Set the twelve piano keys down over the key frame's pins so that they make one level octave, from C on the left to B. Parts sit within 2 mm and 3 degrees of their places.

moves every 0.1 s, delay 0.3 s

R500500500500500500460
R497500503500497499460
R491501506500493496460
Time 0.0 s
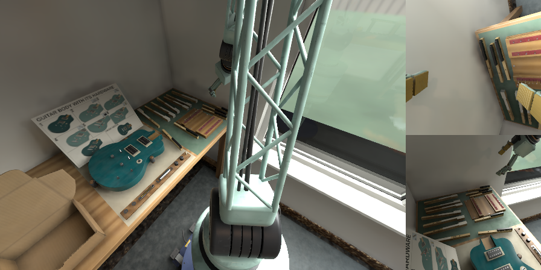C546 R536616454510577563415540465176e524452336

R482502512500487493460
R472503519500480489460
R467505522501475487460
R463506523501472486460
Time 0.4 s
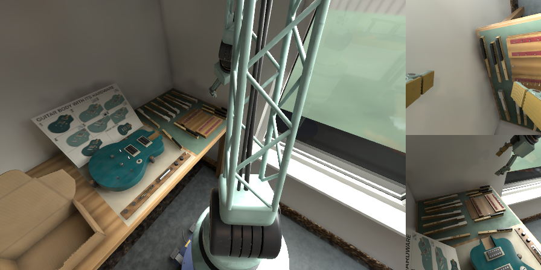C546 R534616456508577564420543459152e524452336

R461505522502472486460
R461505521502472486460
R461505520503472486460
R461506518504471487460
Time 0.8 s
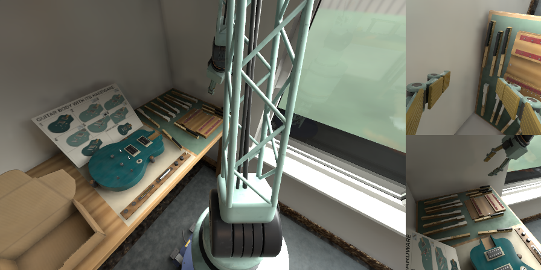C546 R519618465500576565451557434094e520455343

R460508517504471487464
R461507516504472487500
R461508514505472487500
R463508514505472487500
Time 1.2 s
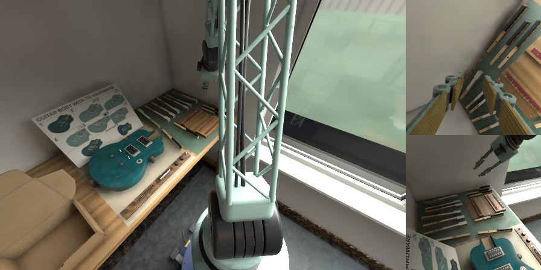C546 R505620473491575566490565424044e516459351

R464509512505472487500
R463509511506471487500
R464510510506471487500
R465510510506472487500
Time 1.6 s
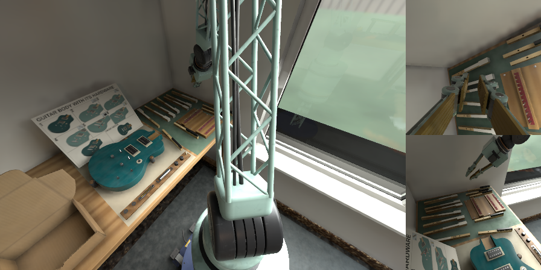C546 R488623480481575564534566433022e512463358

R466511509506472487500
R468512508507472487500
R470511508507472487500
R470511506507473487500
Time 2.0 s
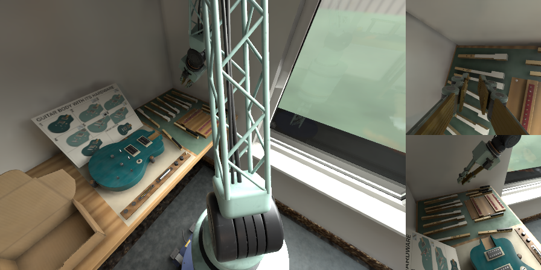C546 R473627485471575559571558461022e507468366

R472512507508473487500
R474513506508473487500
R475514507508473487500
R475515509508473487500
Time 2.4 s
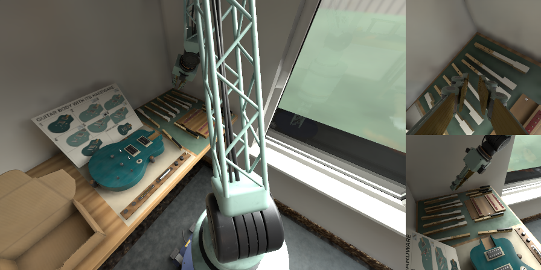C546 R458633488464577552592540505022e503474372

R475520512508473487500
R475524514509474488500
R475532516508478490500
R479541516506485494500
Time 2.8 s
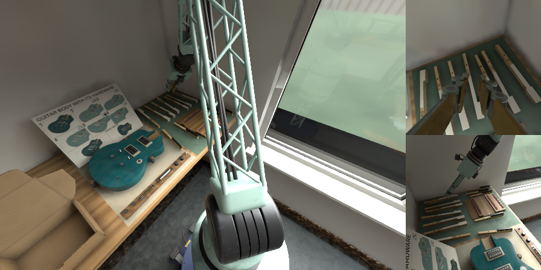C546 R448639491460579546589520541022e498480379

R486543513504492497500
R494538507503498500500
R499528502
R501518501
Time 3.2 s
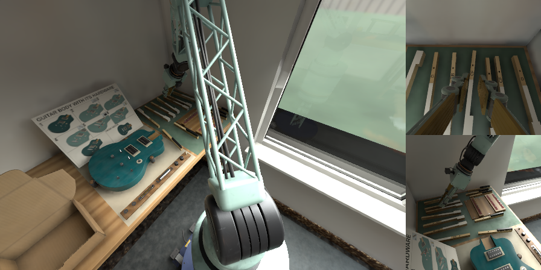C546 R437656498459582540571501571022e491492391

R501509500
R500503499
hold
hold
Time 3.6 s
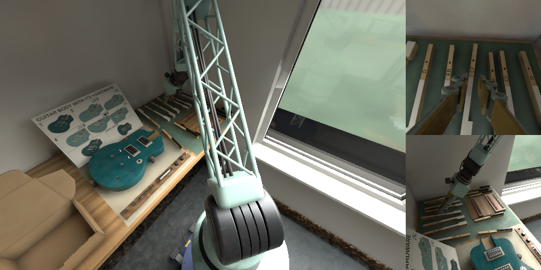C546 R436666499458581541570500571022e489501398

R500501500
R499505499
R498509497
R498511497
R499511499
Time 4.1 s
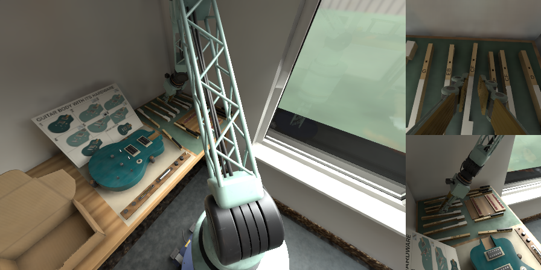C546 R436667499458581542570500571022e488502399

R500510500
R500508500
R500504500
hold
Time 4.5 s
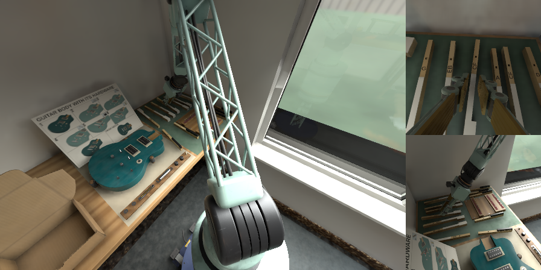C546 R435672498458581542570500571022e487505401

hold
R500500500500500500478
hold
hold
hold
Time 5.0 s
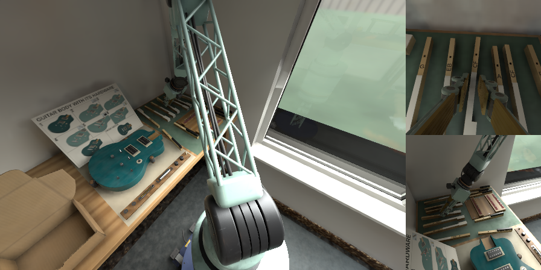C546 R435674499458581542570500571022e487506402

hold
hold
hold
hold
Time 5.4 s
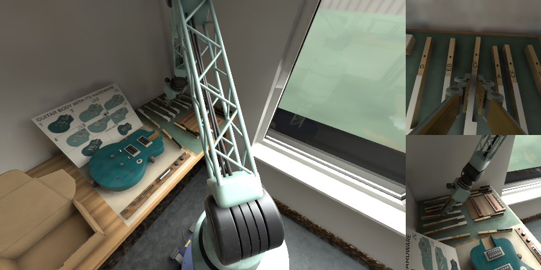C546 R435674499458581542570500571012e487506402

R500493500
R500483500
R499468498
R497459496
R492465489
R487479483
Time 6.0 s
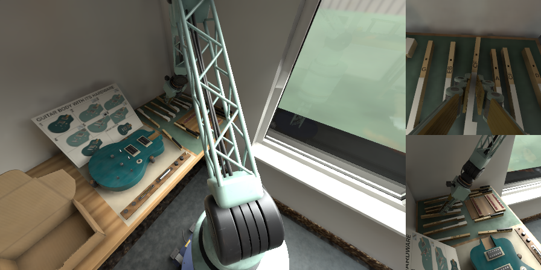C546 R435670499458580542571500571011e488504400

R487491485
R492497488
hold
R499501498
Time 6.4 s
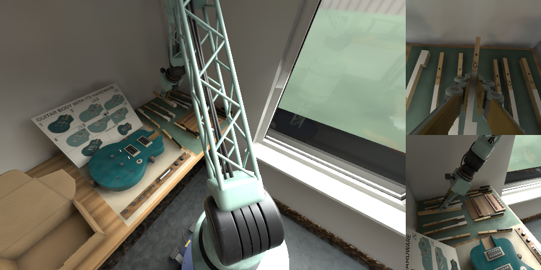C546 R431656493458580542571500571011e487494391

hold
hold
B499500500
B491500500
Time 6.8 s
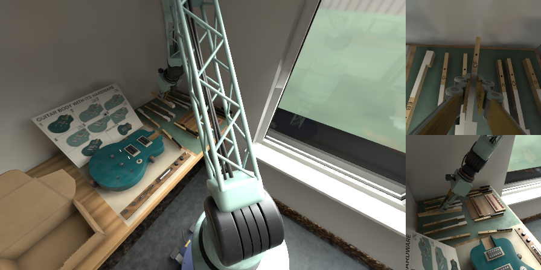C546 R430656491458581542571500571011e486492389

B477500500
B462500500
B454500500
B455500500
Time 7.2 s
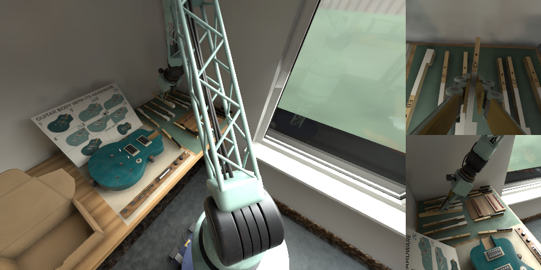C546 R430656491458581541571500571011e486492389

B464501500
B479501500
hold
hold
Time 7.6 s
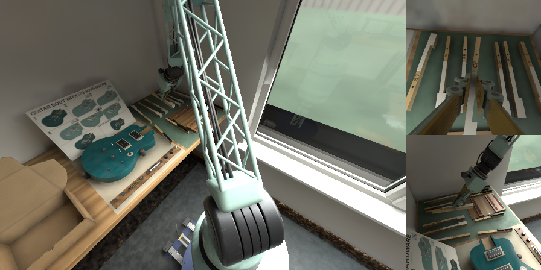C546 R430655491458580542570500571011e484492391

hold
hold
R500499500
hold
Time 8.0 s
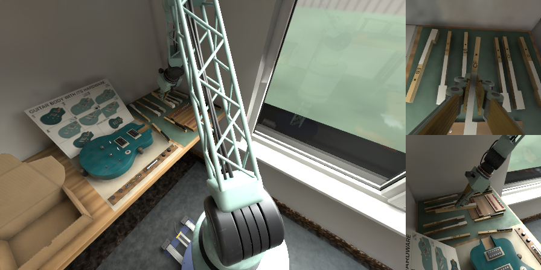C546 R430656491458581542570500571011e486492389

hold
R505500495
R511500488500499500500
R521499479500498500500
R529500471499497500500
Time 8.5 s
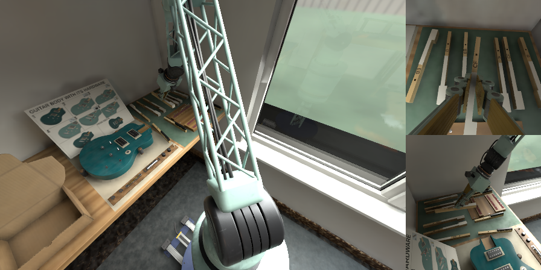C546 R430656491458581542570500571011e486492389

R533501465499496500500
R535501463499496500500
R535502462498496500500
R535501462498496500500
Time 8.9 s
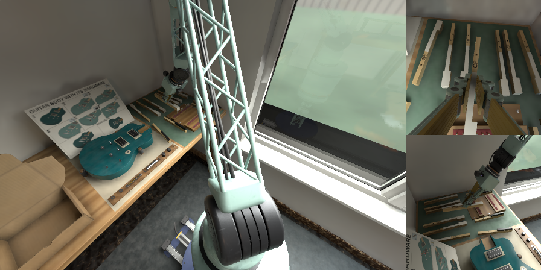C546 R438655483457580542569499572011e491488386

R533502463498496500500
R531503466498496499500
R527503471498496499500
R523505476
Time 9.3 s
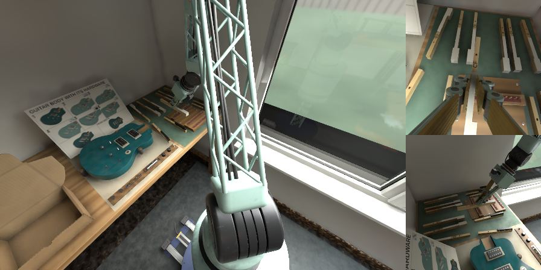C546 R453655467455580540565499576011e501482382

R517508481498498500500
R513510486498498500500
R507510492
R503508497
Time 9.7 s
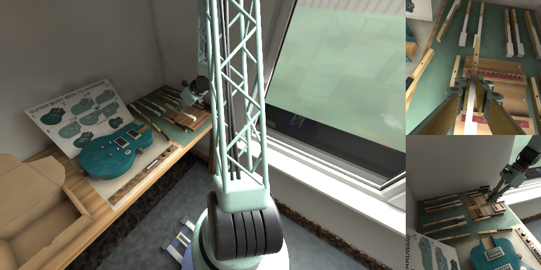C546 R465656455454580538562499578011e509478379

R500505499
R500502500
hold
hold
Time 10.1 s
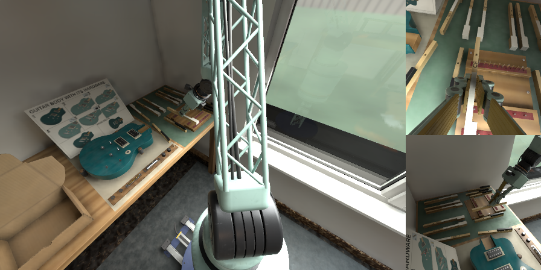C546 R469660451453580536561500579011e512480382

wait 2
R500501499500500499500
R499502499
hold
R500502500
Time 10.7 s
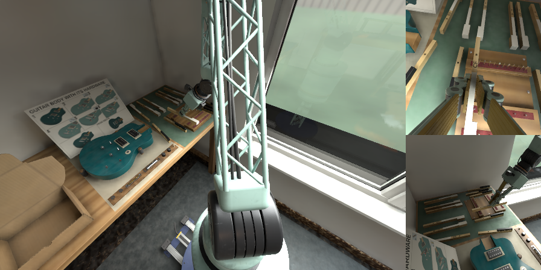C546 R469660451453581536561500579011e512480382

R500503500
R500504500
R500504500
R500503500
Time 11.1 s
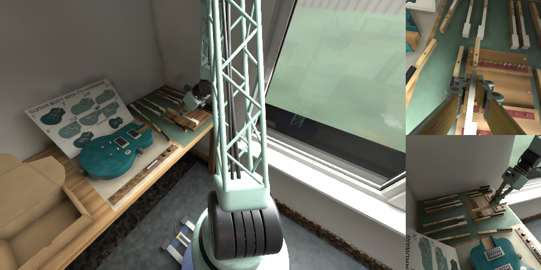C546 R469661450454581536561500579011e511481382

R500504500
R500505499
R500506500
R500506500
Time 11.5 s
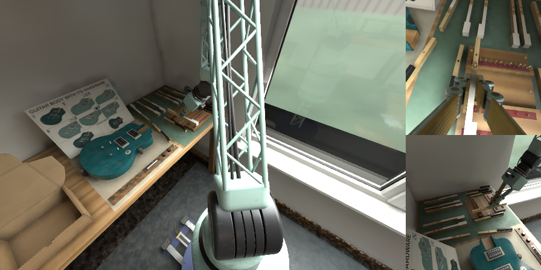C546 R469663450454581536561500579011e511482384

R500506500
R500505500
R500505500
R500504500
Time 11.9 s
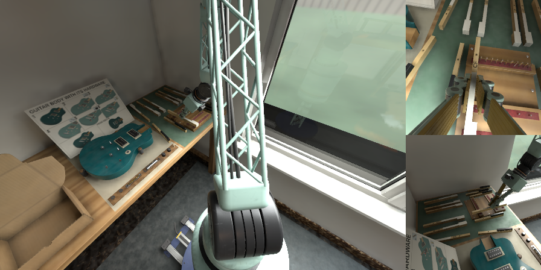C546 R469665450454581536561500579011e511484386

R500502500
hold
hold
hold
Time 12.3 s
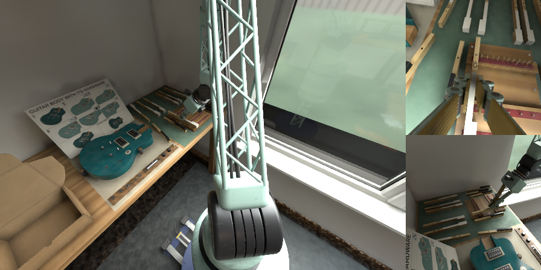C546 R469667450454581536561500579011e511485387

R500500500500500500510
hold
R500496500
R500488500
R498480508500500500503
R495475522500499500500
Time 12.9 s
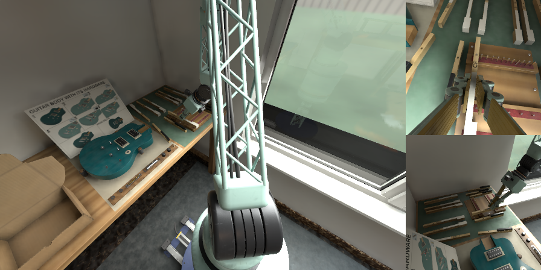C546 R469668450454581536561500579016e511486387

R491479537
R488488547500499500500
R487496553501499500500
R487499554
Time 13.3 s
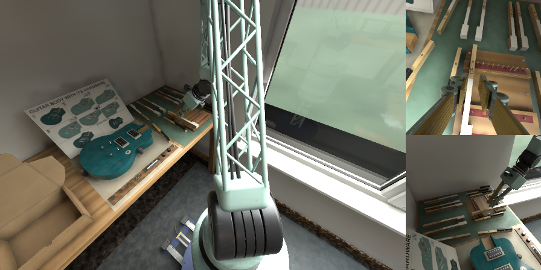C546 R468661453453581536561500579025e511481383

R486499553502500501500
R486499554503500501500
R486500554
R486499553503500501500
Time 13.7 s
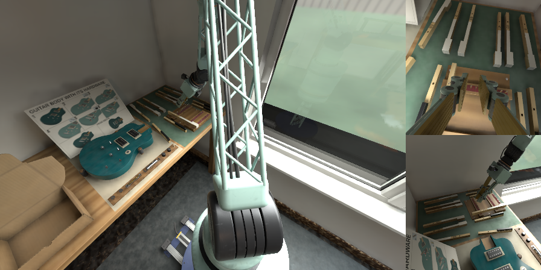C546 R463657476453581534559500581025e509486388

R486499554
R486499554504500502500
R486499554
R485500555
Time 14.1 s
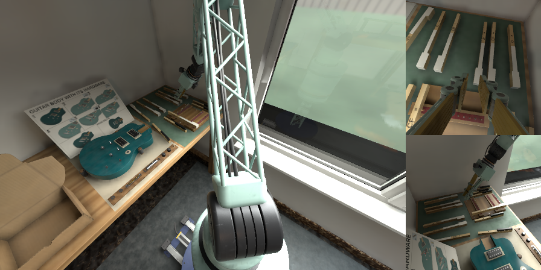C546 R457657499453581534558500582025e506496397

R485502554503500501500
R485506552504500502500
R487512545
R489519534
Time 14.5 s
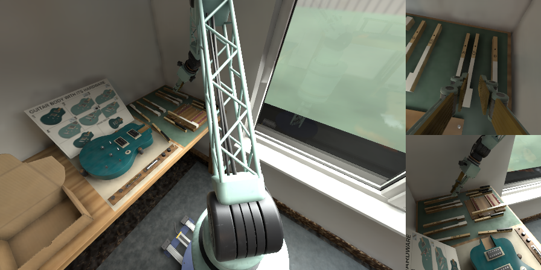C546 R452657522452581534557499582025e504509407

R492520522
R495517510
R497510503
R499504500
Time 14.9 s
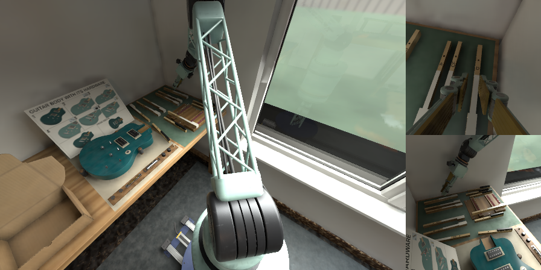C546 R448661540452581534556499583025e501525417

hold
R500500499501500500500
hold
R499500500
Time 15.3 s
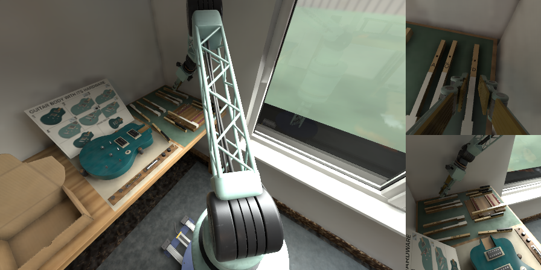C546 R446667544451579536557498582025e501530419

hold
hold
hold
R499500501
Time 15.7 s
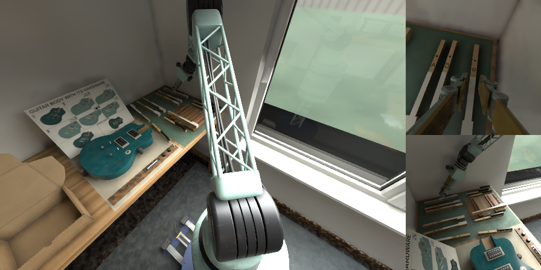C546 R446667544451579537557497582025e501529419

hold
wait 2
R500505500
R500510500
R500513500
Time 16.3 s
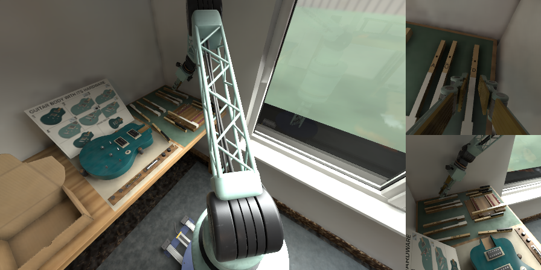C546 R446667544451579537557497582025e501529419

R501511500
R501510500
R500509500
hold
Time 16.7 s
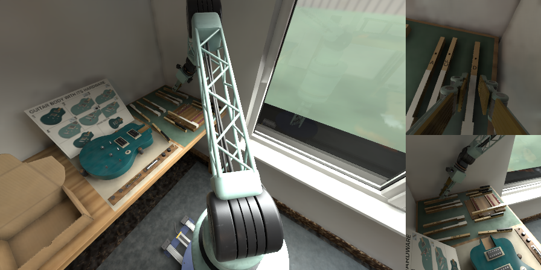C546 R446671544451579537557497582025e501531420

R500501500
hold
R500501500500500500475
hold
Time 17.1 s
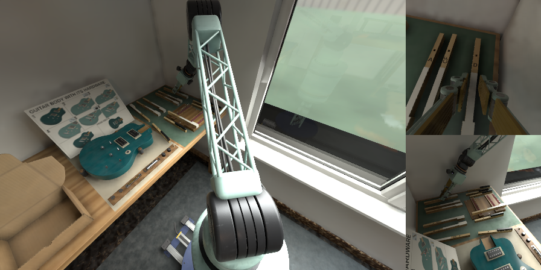C546 R446674544451579537557497582025e500534421

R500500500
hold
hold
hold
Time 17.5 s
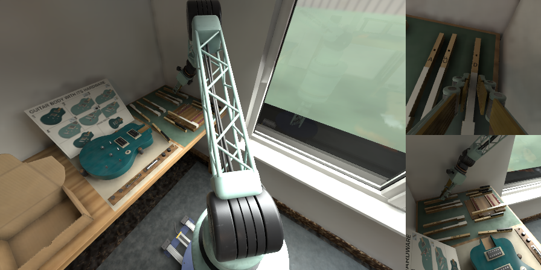C546 R446674544451579537557497582014e500534421

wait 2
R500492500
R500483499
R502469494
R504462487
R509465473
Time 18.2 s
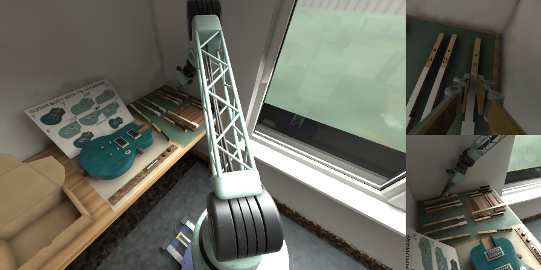C546 R446674544450579537557497582014e501533421

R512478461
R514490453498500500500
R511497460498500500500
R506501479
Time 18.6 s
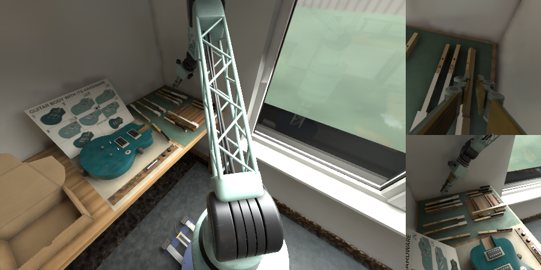C546 R448660540451578538557496582014e502519414

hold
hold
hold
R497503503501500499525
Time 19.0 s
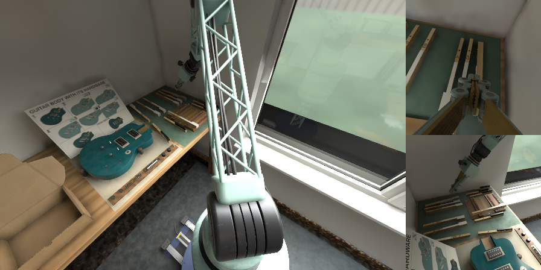C546 R453655523451578539558496581000e504507406

R493506507504500497500
R488510511505499495500
R486512513506499493500
R485514515507500492500
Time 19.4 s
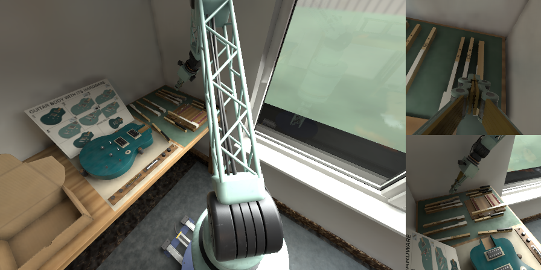C546 R452656524451578538558496582000e504508407

R485514515508500493500
R485513515507500493500
R487511513507501494500
R490508509506501495500
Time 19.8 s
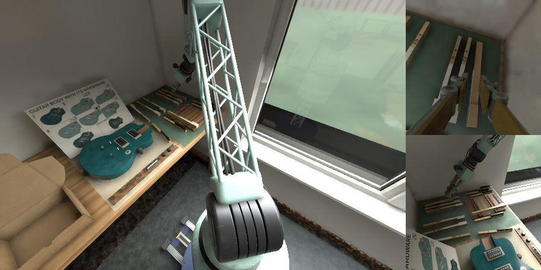C546 R447661529457579544555485582025e497512408

R495505506
R497501504502500498500
R498500502501500499500
hold
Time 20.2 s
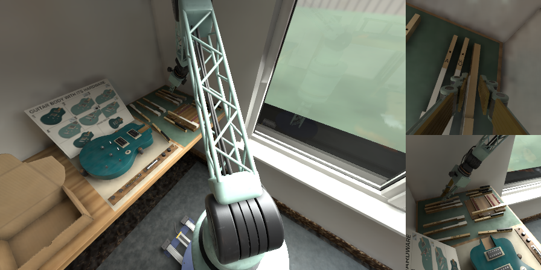C546 R441666534464579550553473580025e490517410

hold
hold
hold
R501500500
